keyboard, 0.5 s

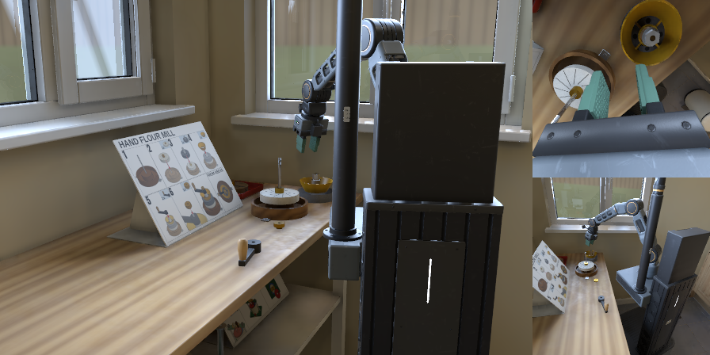R 130 309 1786, -12 96 25, 91 0 42, 36. Base. Camera 1274, 0 22 97, 100 0 0

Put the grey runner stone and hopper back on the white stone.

> d32 f44 w43 k13 e5 l5
